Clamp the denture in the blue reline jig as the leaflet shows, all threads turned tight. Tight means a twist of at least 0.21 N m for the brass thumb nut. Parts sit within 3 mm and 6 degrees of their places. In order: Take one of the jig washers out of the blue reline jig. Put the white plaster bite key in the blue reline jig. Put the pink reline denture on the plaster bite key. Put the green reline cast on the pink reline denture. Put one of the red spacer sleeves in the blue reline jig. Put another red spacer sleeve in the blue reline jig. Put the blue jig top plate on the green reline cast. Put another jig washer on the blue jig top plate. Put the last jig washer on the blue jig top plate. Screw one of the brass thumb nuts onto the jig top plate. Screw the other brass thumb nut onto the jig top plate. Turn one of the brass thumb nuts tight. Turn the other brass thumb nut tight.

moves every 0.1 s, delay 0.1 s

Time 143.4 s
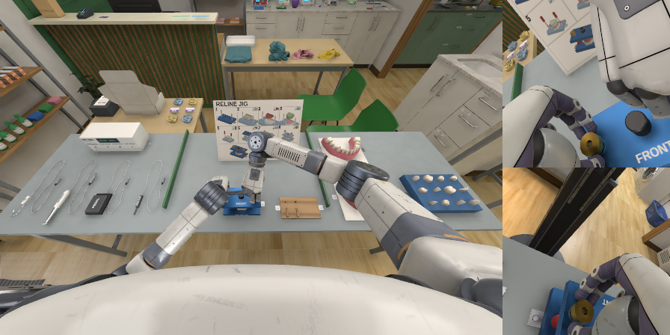C555 R507655327500600500479500402024t516527624i524566625m506567625r490540566l478539559e574597306 L476655327501600500513500401024t515473624i524434626m506435626r490460566l479461560e419632249 E500554

R500500501500504500500t499500500i499499500m500500501 L500501499500503501500t500501500i500502499m500502499
R500500501500516500500t500506499i499496499m500498499r500500499 L500501499500516501500t500494499i499504499m500504498r500500499l500500499
R500501500500528499500t501512496i498493497m500494497r500500497l501501498 L501501499499529500500t501487497i499507498m500507497r500500497l500500497
R500501500500541500500t502516495i498490497m499491496l501501497 L501501499499542500500t501483495i498510497m500509496
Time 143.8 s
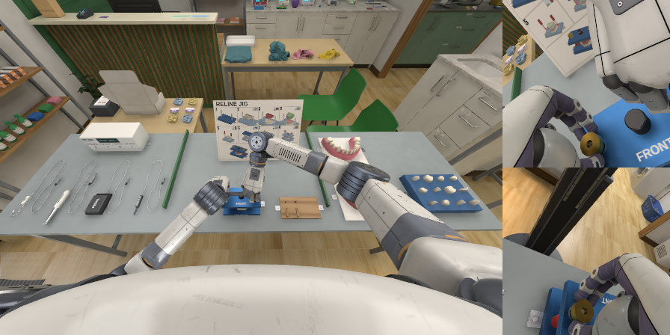C555 R507655327500600500472500404023t515528624i524565626m506566626r490540566l478539559e574597306 L476655327500600500507500400022t516472624i524435626m506436626r490460566l479461559e418631249 E500554

R500500500501550500500m499492497r500500497 L500500499500551500500t501485495r500500497l501500497
R501500500501556500500r500500497l501500498 L500500499500556500500r500500497
R500500500500557500500t501510498i499492498m500495499r500500497l500500498e541510469 L500500499499557499500l501499498
R500500500500556501500r500500497l500500498 L500500499499556499500i499509497r500500497l500500498
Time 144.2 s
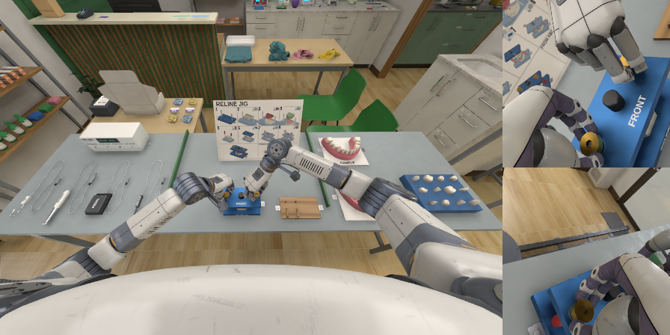C555 R507655327501600500412501452020t515530624i524565625m506564625r490540562l479539556e589603296 L476655327499600500434499425019t515471624i524436625m506437625r491460562l479460555e398620257 E500554

R500500500501555501500t501513497i499491498m500494498r500500497l500500498 L499500500499555499500
R500500499501555500500t501512497i499492498m500495498l500501498e513524460 L499500500499555499500r499500497l500500498
R500500500500555500500t502513496i499491497m500494497r500501498l500501498 L499500500500556499500e512488537
R500500500500556500500t502516495i498490497m500493497l500501498e488535460 L500500500500556500500
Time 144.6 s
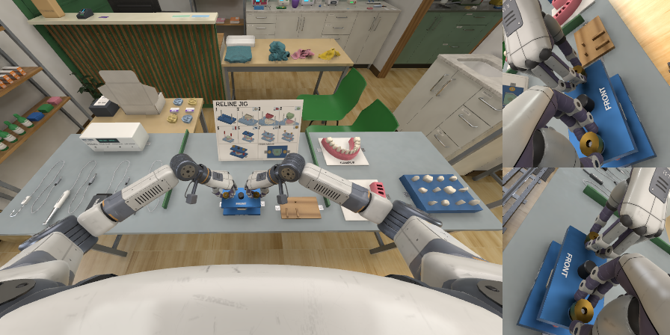C555 R507655327501600500404501529020t515529624i524564626m506564625r491540558l479540553e600609282 L475655327500600500400500495019t516471624i524436625m506437625r490460558l479460553e390607273 E500554

R500500500501556500500r499501498 L500500500500556500500r500499499l500499499
R499500500501558500500r499501499l500501499 L500500500499558500500
R499500501500558499500 L499500500499558500500
R500500501500554499500t501508498i499495499m500496499 L499500500500553500500t500493498i499504499m500504499
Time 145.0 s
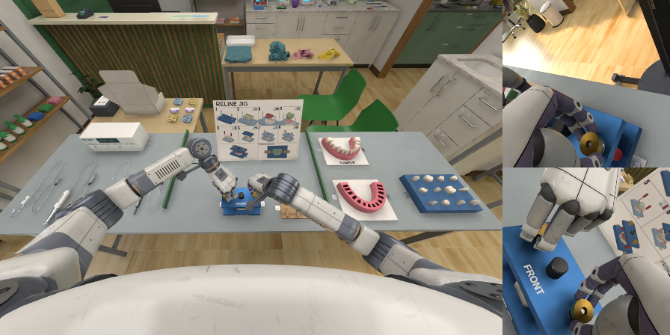C555 R507655327499600500455500589019t515530624i524564625m506564625r490541557l478541551e591623266 L476655327500600500428500569019t516471624i524436625m506437625r490459557l478459552e401604289 E500554

R500500501500546499500t500501500i500501500m500501500r501500500l500499500 L499500500500546500500t500499500i500499500m500500501r500501500
R500499500500534499500t500498500i500502500m500503500 L500500501500534501500t500502500i500498500m500498500
R500500500500520499500t500497500i500504500m500505500e478504499 L500500501500520501500t500504500i500496500m500496499e511491513
Rt500494500i500507500m500507500r500499502l501500501 Lt500506500i500493500m500492499r500500502l500501502
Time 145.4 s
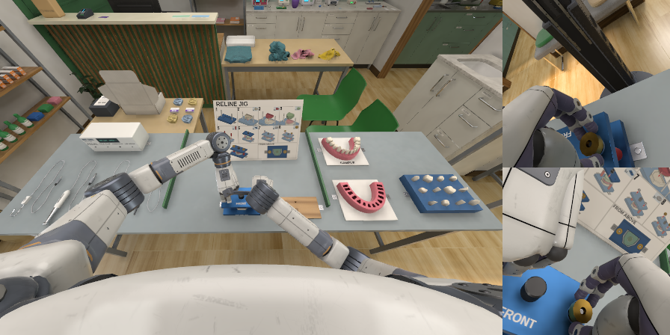C555 R507655327499600500513501599024t514527624i524566626m506566625r491541557l478541551e571632258 L476655327500600500479500598023t515473624i524434625m506435626r490460557l478459552e414601300 E500554

R499501501500498499500m500505500r500498503l501499503 L499500500500498500500m500492499r500500504l500500503e496493503
R499500500500487499500r499499506 L500500500500487500500m500496500r500501504l500501503e489497497
R500500499500474500500r499500504l500499506 L500500500500474500500i499499500r500499504
R500500500500461500500t501500500r500500503 L501500499500461500500r500499504l500500502
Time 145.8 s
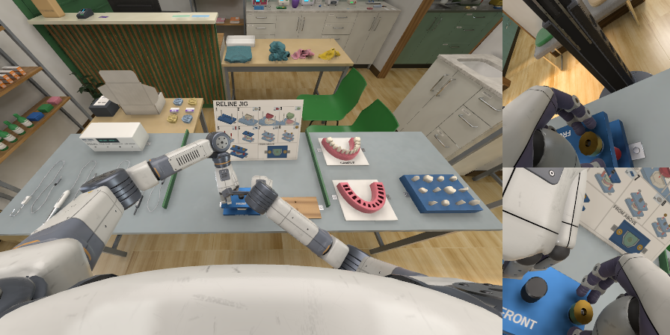C555 R507655327500600500504500600035t514522624i524572626m506572625r490540561l479539554e572632259 L476655327500600500470500596035t515478624i524428625m506427625r490461561l478460555e413598301 E500554

R500500500500450500500r500500502 L500500499500451500500l500500502
R501500500500445500500r500500502l500500502 L499500499500445500500r500500502
R501500500499443501500r500500502 L499500500500443500500r500500502l500500502
R501499500499442501500 L499500500501443499500
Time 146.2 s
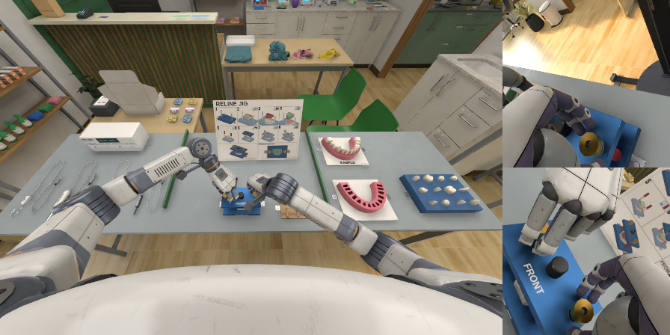C555 R507655327501600500438501578035t515522624i524572626m506572625r490540564l478539559e590624266 L475655327499600499415499553036t515478624i523428625m506428625r490460565l478460557e400601291 E500554

R500499500499444501500r500500501 L500500500501444499500e473507459
R500499501499445501500 L501500499501445499500l501501502e484515457
R500499501499445501500 L501500499501445500500l501501501e499527454
R500499501499445501500 L501500499501445500500
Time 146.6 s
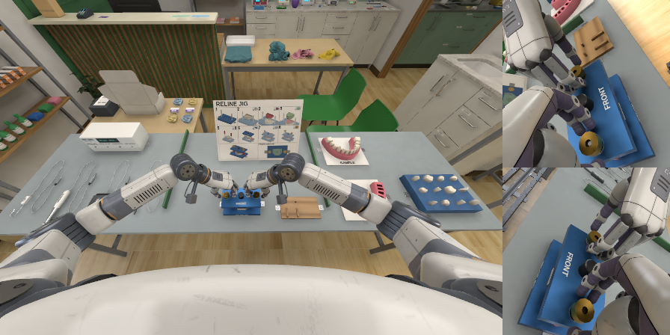C555 R507655327502600500402502519035t515522624i524572626m506572625r490540565l478539559e600609282 L475655327499600499401499485036t515478624i523428625m506428625r490460566l478460559e389605274 E500554

R499500501499444501500 L501499500501444500500e520534460
R499500501499443501500 L501499501501443500500
R499499501499442501500 L500500501501442500500
R500499500499445500500t500505500i500494500m500496501 L500500500501445501500t500496500i500505500m500504500
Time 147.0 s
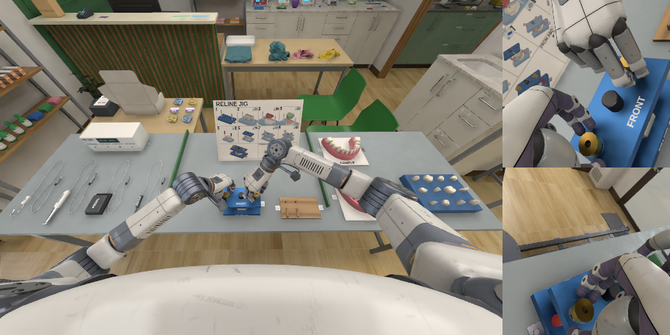C555 R507655327500600501424501434035t515522624i524572626m506572625r490540566l478539559e589603296 L476655327500600499451499413036t515478624i523428625m506428625r490460566l479461559e397619257 E500554

R500499500499452500500 L500499500501452501500
R500500500499464500500t500505500i500494500m500495500 L501499500500463501500i500505500m500504500
R499500500500478499500t500504500i500494500m500494500 L501500499500477501500t500497500i500505500m500504500
R499500500500490499500t500504500i500494500m500494500 L500500499500489501500i500505500m500504500
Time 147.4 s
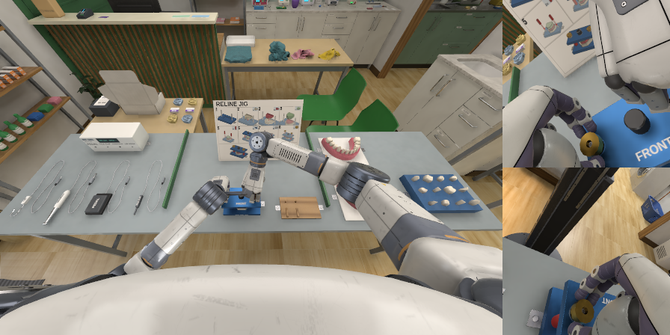C555 R507655327500600500477500403024t515527624i524566626m506567626r490540566l478539559e574598305 L476655327501600500511500401027t515475624i523433625m506432625r490460566l479461559e417631249 E500554

R500500500500500499500t500504500m500499500 L500500500500500501500t500497500i500505500m500504500
R500500500500510500500t500505498i499496498m500497498 L500501500500510501500t500497500i500500499m500499500
R500500500500523500500t500511497i498494498m500494497r500501498l501500498 L500501500500524500500t500497500i500500499m500499500
R500500500500536500500t501517495i498491497m500491496r500500497 L500500500500536500500i500504499m500503499r500500499
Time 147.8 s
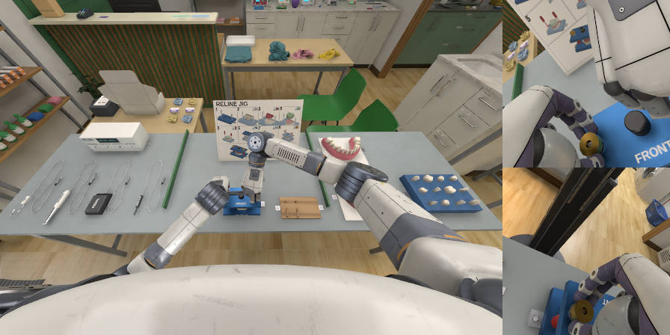C555 R507655327500600500472500404021t515529624i524563626m506565626r490540565l478539559e573598306 L476655327500600500506500400023t516472624i524435625m506434625r490460566l479461559e419632249 E500554

R500500500500547500500r500500497l501501497 L499500500500547500500t500491498i499508499m500507498r500500497l500500498
R500500501501554500500t502517495i498491497m499490496r500500497 L499500500500554500500t500484495i499510498m500509497
R500500501501557500500r500500497l501500498e543511469 L498500500500557499500r500500497l501500497
R500500501500557500500r500500497l500500498 L498500501499557499500t500484495i498509497m499508497r500500497
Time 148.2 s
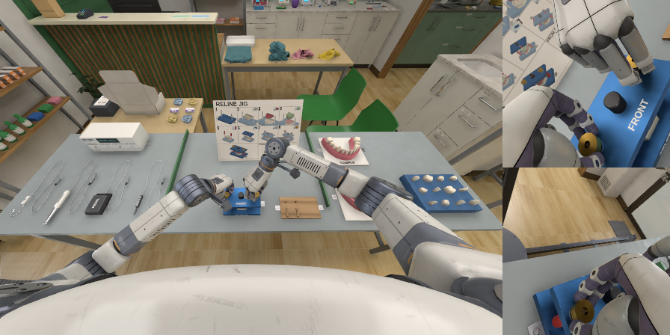C555 R507655327501600500417501444019t515530624i524563626m506565625r490540562l479540556e587603297 L476655327499600500441499420019t516470624i524438625m507436625r490460564l479461557e400622256 E500554

R500500501500556501500t502516495r500500497l500500498 L498500501499557499500r500500497l501499498
R500500501501555501500e518521461 L499500502500555499500i498510497r500500497l500500498
R500500501501554500500i499490497m500491497r500501498l500501498e505529458 L499500502500554499500r500500497l500500498
R500500501500555500500 L499500502500555500500e519492538
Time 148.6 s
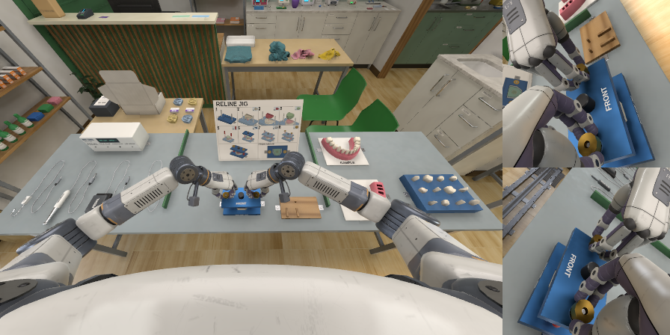C555 R507655327500600500402500521019t516530624i524563626m506565625r490540559l479540554e599609283 L476655327499600500401499487019t517470624i524438625m506436625r490460560l479461555e390607271 E500554

R500500501500556500500 L500500503499557500500r500499497l500499498
R500500501501557500500r499501499l500501498 L500500502499558500500
R500500501501558499500 L500500502500558499500
R500500501500556499500t501512497i498494498m500493498r500501499l500500499 L501500502500556499500t499489497i499507498m500505498
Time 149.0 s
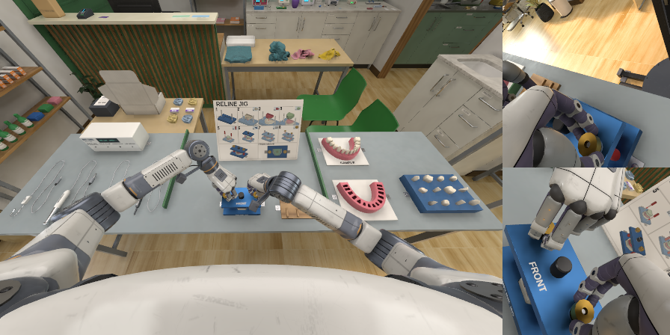C555 R507655327500600500448500585019t515530624i525562625m506565625r490541557l478541552e593622267 L475655327500600500422500563018t517470624i524438625m506436625r491459557l479460552e400604287 E500554

R500500501500549499500t500504499i500498499m500498499r501500500l500499501 L501499502500549500500t500497499i500502499m500502499
R501499501501539499500t500499500i500501500m500501500r501499501 L502499501500540501500t500501500i500499500m500499500r500500501
R501499500501526499500t500497500i500504500m500504500r500499501 L502500501500527501500t500503500i500497500m500497500e517491517
R501500500500514499500t500496500i500507500m500505500 L502500501499515501500t499505500i500494500m500495500l500500501
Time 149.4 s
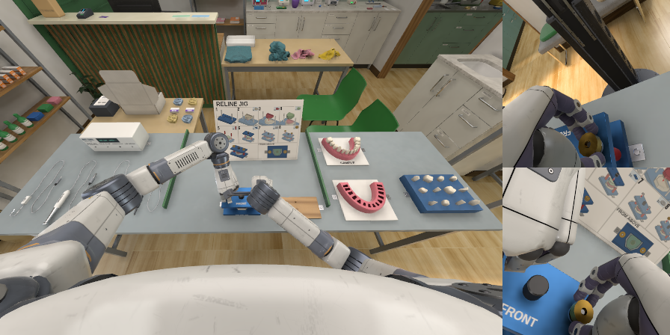C555 R507655327500600500510500599022t515528625i525564625m506566626r491541557l478541552e572632258 L476655327500600500475500597022t518472624i524436626m506435625r491459558l479460552e412601299 E500554

R500501500t500493500i500509500m500506500r500499504l500500502 Lt498507500i500491500m500493500r500500502l500501502
Rt500495500i499506500r500499504l501499505 L500499500500502500500t498504500i500493500m500496500l500501505
Rt500498500i499502500m500502500l501499505 Li500497500r499501505
Rr500500502l500500503 Lm501500500l500500504
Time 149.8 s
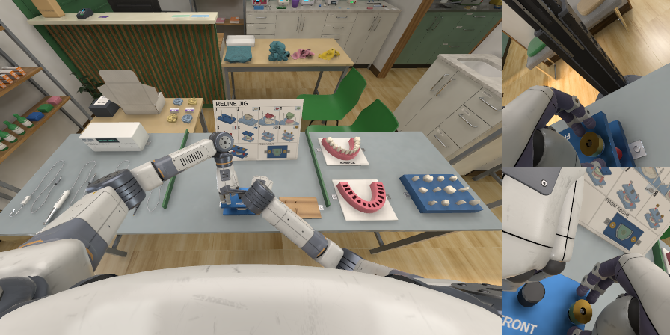C555 R507655327500600500518500598036t515522624i524573625m506572626r491540561l479540556e568633257 L476655327500600500484500599035t516478624i524427626m506428625r491459560l478461556e415599302 E500554

R500500500500500500500r500500502l500500502 Li500501500r500500504
R500500500500498500500l500500502 L500500500500497500500r500500502
R500500500500495500500r499500502 L500500500500494500500r500500502l501500501
R500500500500485500500 L500500500500485500500r500500502
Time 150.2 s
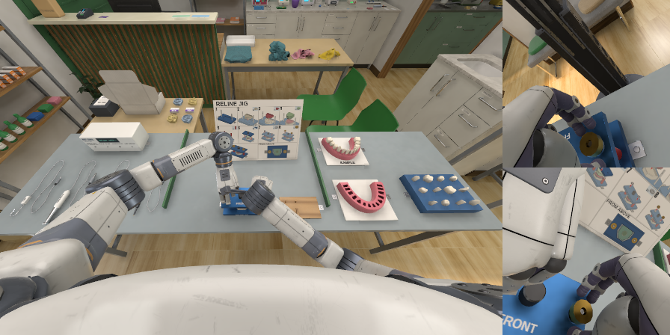C555 R507655327500600500516500599035t515522624i524572625m506572626r491540563l478540559e568633257 L476655327500600500481500598035t515478624i524428625m507428625r490460564l478461559e414599301 E500554

R500500500500473500500r500500502 L500500500500473500500e483503488
R501500500500460500500 L500501500500461500500
R501500500500450500500e553476522 L500500500500451500500
R501500500499445501500r500501501 L499500499500445500500
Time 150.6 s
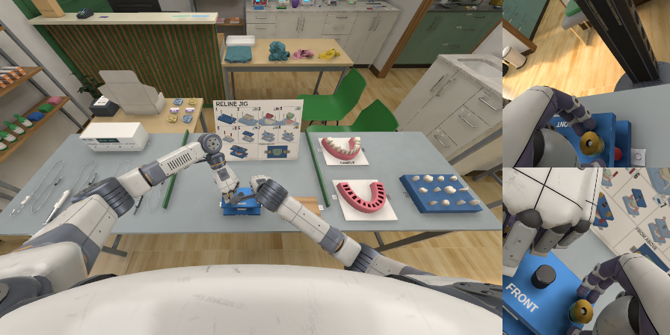C555 R507655327501600500472500596035t515522624i524572625m506572626r490540565l478540559e579630260 L476655327499600500441500581035t515478624i524428625m507428625r490460566l479461559e408601297 E500554

R501500500499443501500 L499500499500443500500
R500499501499443501500 L499500499501443499500
R500499501499445501500 L500500500501445499500
R501499501499445501500 L500500499501445499500e481508462
